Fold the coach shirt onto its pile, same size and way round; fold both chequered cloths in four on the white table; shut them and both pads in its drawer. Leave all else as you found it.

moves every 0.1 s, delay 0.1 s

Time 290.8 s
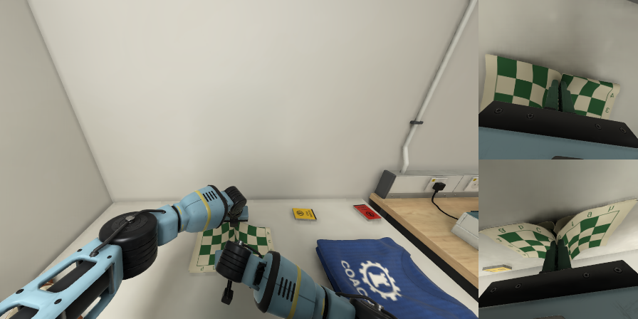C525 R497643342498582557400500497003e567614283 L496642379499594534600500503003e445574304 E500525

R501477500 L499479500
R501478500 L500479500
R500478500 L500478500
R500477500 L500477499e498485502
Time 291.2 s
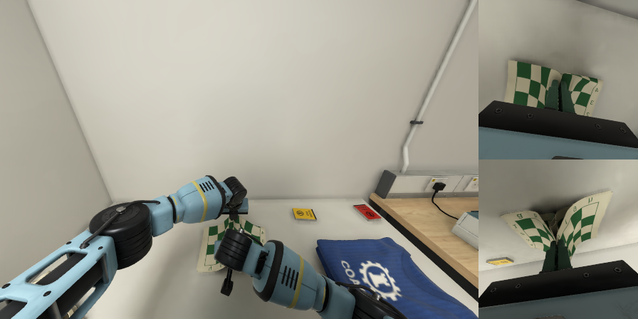C525 R497631342498582557400500497003e566609287 L496631379498594535600501503003e442567306 E500525

R500477500500500499500 L500477500e498485501
R501478500 L500478500e498487501
R501481500 L500482500
R500483500 L500483501
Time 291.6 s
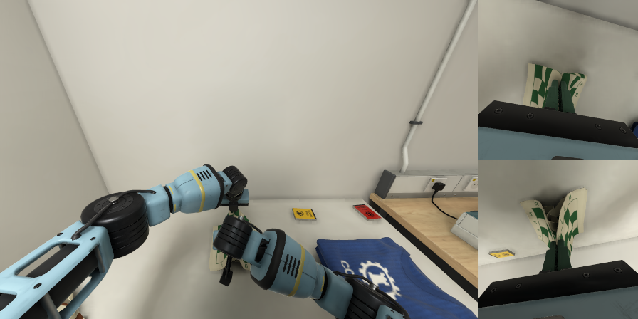C525 R497623343499582557400500497003e565606290 L496623379498594535600501503003e441563307 E500525

R499487500 L500487500
R500491500 L500491500
R500496500
hold
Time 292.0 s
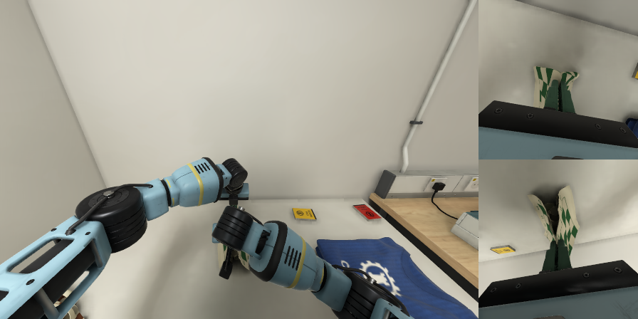C525 R497616343498582557400500497003e564604292 L496616379498594535600501503003e440559307 E500525

L500501499
hold
L500500500
hold
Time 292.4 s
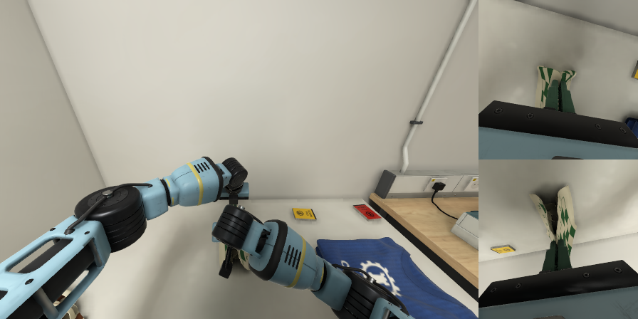C525 R497616343499582557400500497003e564604292 L496616379498594535600501503003e440560307 E500525

hold
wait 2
R500503500 L500503500
R500505500 L500506500
R500508500 L500509500
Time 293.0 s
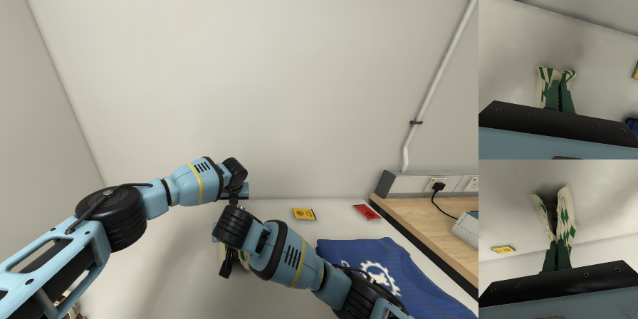C525 R497617343499582557400500497003e564604292 L496616379498594535600501503003e440560307 E500525

R500511500 L500510500
R500514500 L500513500
R500515500 L500515500
R500515500 L500517500
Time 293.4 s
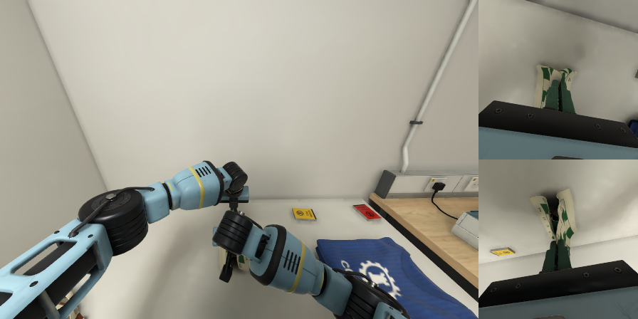C525 R497622343499582557400501497003e565607290 L496622379498594534600501503003e441563307 E500525

R500516500 L499516500
R500516500 L500517500
R500516500e504504497 L500517500
R500516500 L500516500
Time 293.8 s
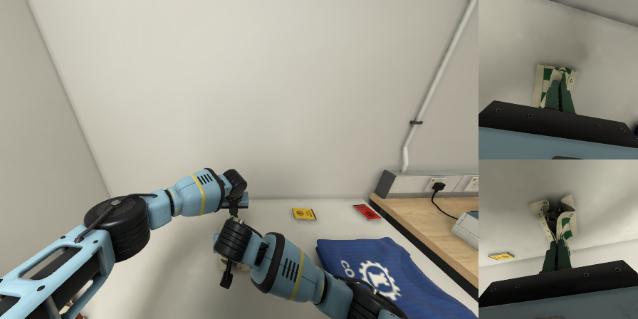C525 R497628343499582557400500497003e565609288 L496628379498594534600501503003e442566306 E500525

R500516500 L500516500
R500516499500500501500 L501516499500500499500
R500516500 L500516499
R500516500 L499516500
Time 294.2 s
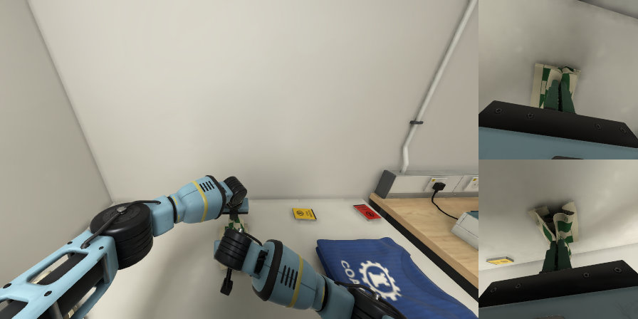C525 R497635342498582557400500497003e567611286 L496635379499594534600500503003e443570305 E500525

R499516500 L500516500
R499516500 L500516500
R500516499 L500516500
R500514500501500500500 L500514500
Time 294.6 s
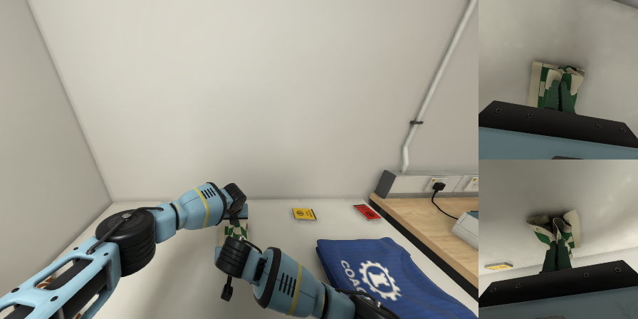C525 R497642342498582557400500497003e567614283 L496642379499594534600500504003e445575304 E500525

R500511500 L500511500
R500508500 L500509500
R500506500 L500506500
R500504500 L500504500
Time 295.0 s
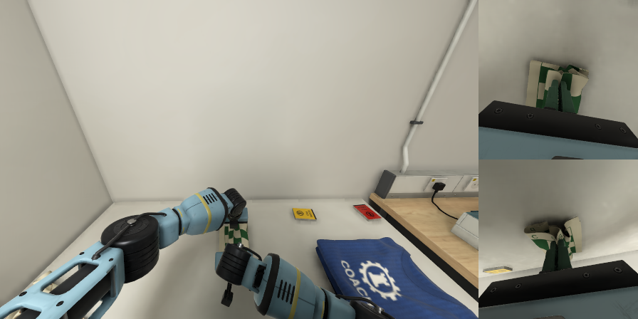C525 R497646342498582558400500497003e567615282 L496646379499594534600500504003e446576304 E500525

hold
hold
hold
hold
R500500500500500500505 L500500500499500500510
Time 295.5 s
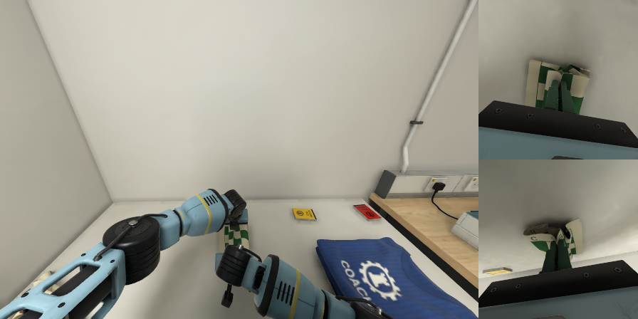C525 R497647342498582558400500497003e567615282 L496647379499594534600500504003e446577304 E500525

L500500500499500500504
R500500500500500500509 L500500500500500500500
L500500500500500500508
hold
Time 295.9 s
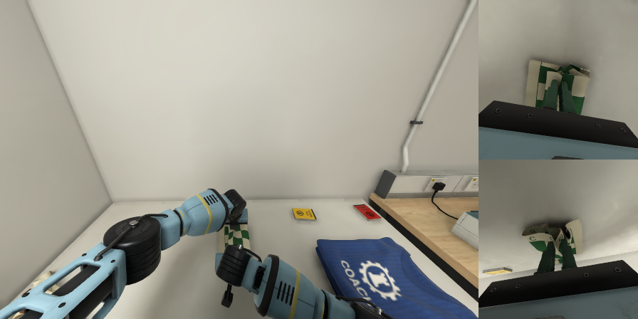C525 R497648342498582558400500497014e567615282 L496647379499594534600500503007e447577304 E500525

hold
R500500500500500500512 L500500500500500500512
hold
hold
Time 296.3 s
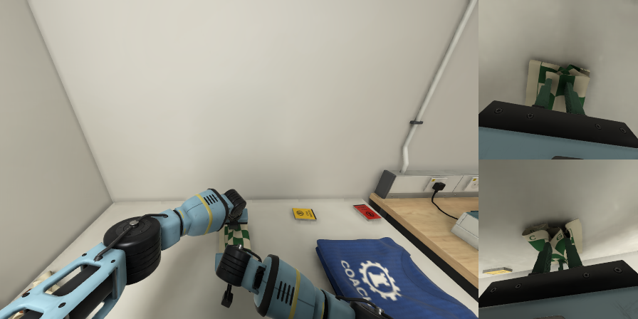C525 R497647342498582558400500497026e567615282 L496647379499594534600500503026e447577304 E500525

hold
R501496498500500500507 L500496499500500500507e497494502
R501489495e503496504 L499489498
R502482493500500500504 L497481498500500500504
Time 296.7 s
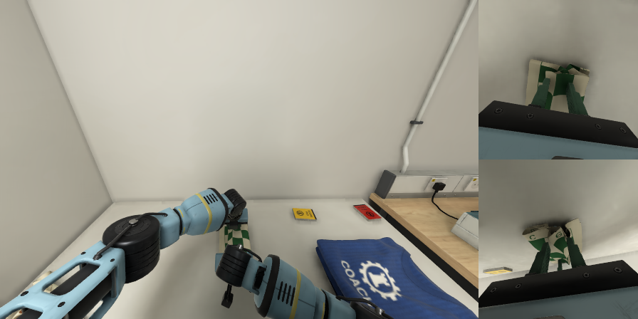C525 R497645341498582558400500497033e568615282 L496645378499594534600500503033e445575304 E500525

R502478491 L496478497500500500500
R505477493499500500503 L496477497500500500503
R509479497498500500500 L493480497
R517484505497500501500 L489484498500500499500
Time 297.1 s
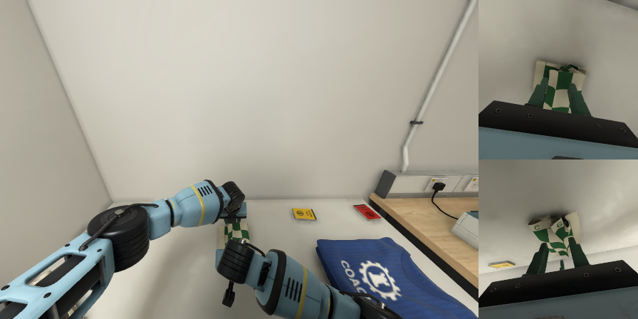C525 R499637339498582557400500497040e569613284 L494637377499594534600500503040e441571305 E500525

R525490514495500501500 L484489498500500498500
R531493520494500501500 L480493499500500498500
R532494522494499502500 L479494499500500498500
R533494522495499502500e524488504 L480494498500500497500
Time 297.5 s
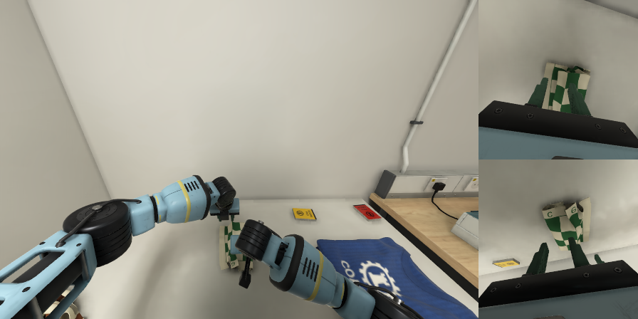C525 R511632346495586550400497496040e578610286 L486632376501594534600497503040e429568305 E500525

R533494522495500502500 L480493498
R532494522494500502500 L480493498500500498500
R532494521494500502500 L480494498499500498500
R530494520495500502500 L480495499499500498500
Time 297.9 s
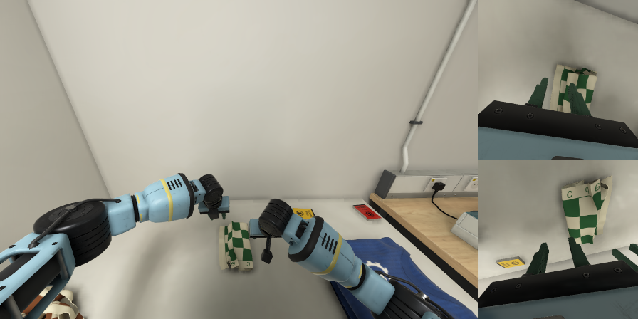C525 R525630355493590543400493496040e586605287 L477629376505594534600494504040e419567304 E500525

R527494518495500501500 L483495499500500498500e482494496
R521495514496500501500 L487496499
R515497510498500501500 L490497499500500499500
R510498506499500501500 L494498499
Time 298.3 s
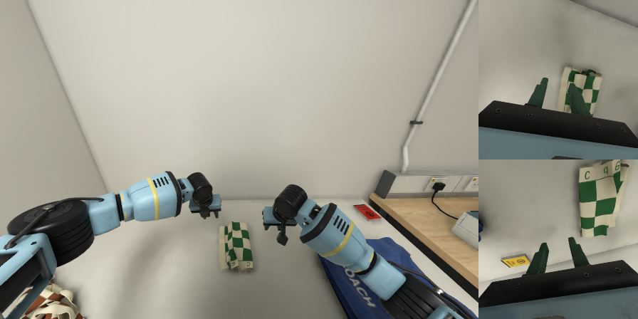C525 R535628362491592538400491497040e590601289 L471628375507594534600492504040e412565302 E500525

R504499503
R501500501
hold
hold
R500506499499500499500e499505501 L500506499499500500500e499510501
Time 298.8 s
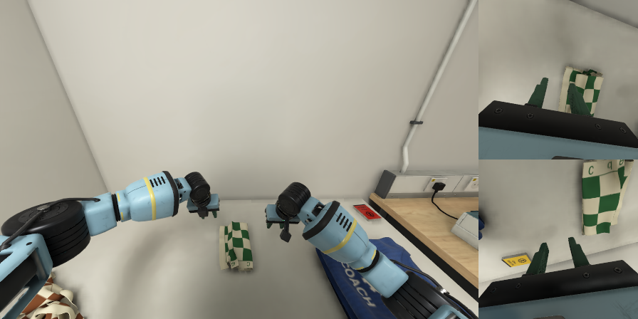C525 R536627362490592537400491497040e590601289 L470627375507594534600491503040e412565302 E500525

R500517499498500499500e495520501 L500519498498500500500e496530503
R500528498498500500500e493537502 L500531498e493547506
R499529499e494544502 L500531500499500500500e491551508
R500522501e494541504 L500522501e492546507
